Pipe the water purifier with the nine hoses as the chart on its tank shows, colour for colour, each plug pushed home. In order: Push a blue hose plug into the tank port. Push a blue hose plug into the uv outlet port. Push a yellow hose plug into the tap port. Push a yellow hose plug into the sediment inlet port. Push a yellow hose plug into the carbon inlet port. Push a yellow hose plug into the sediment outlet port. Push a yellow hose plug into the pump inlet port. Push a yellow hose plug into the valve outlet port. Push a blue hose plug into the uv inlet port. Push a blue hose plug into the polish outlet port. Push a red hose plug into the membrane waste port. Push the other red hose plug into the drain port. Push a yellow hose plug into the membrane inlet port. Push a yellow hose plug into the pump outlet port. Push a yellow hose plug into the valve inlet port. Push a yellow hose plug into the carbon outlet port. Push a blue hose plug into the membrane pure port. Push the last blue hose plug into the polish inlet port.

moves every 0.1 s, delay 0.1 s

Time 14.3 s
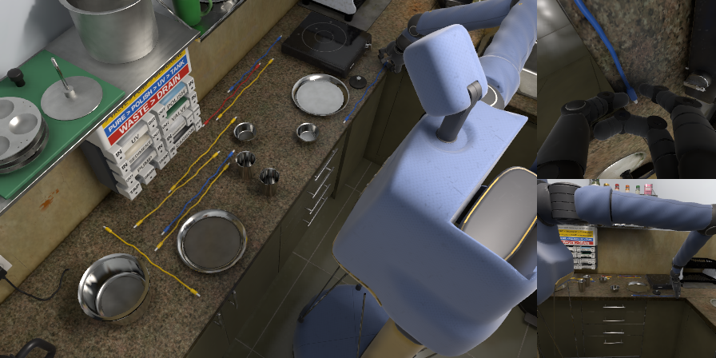C557 R637876657497589546452459577000t500493667i515529679m485474619e703729560

Rt500500497
Rt500496498
Rt500497499i500499499
Rt500498503
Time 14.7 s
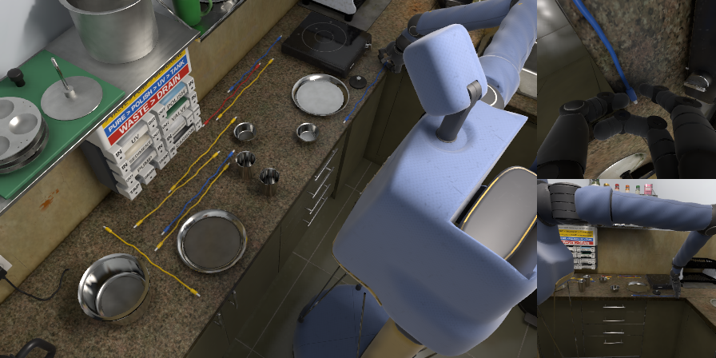C557 R637876657497589546452459577000t500491664i515529678m485474619e703729560

R501498498t500499504
Rt500500504i500498500
Rt500500502i500500501
R500498499t500500501
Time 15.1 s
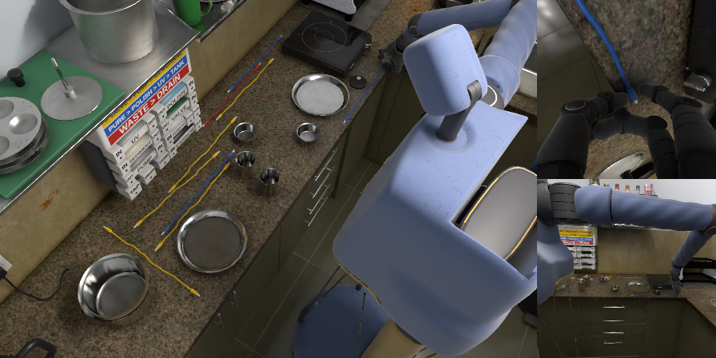C557 R637875657497589546452459577000t500493667i515528678m485474619e704729560

Rt500500498
Rt500499497
Rt500498497
Rt500498502
Rt500499504
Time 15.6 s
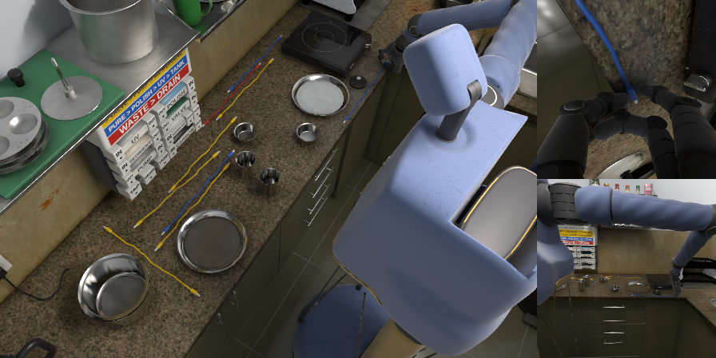C557 R637876657497589546452459577000t500491665i515528678m485474619e704729560

Rt500499504
R500500499t500500502
Rt500500499
Rt500500498
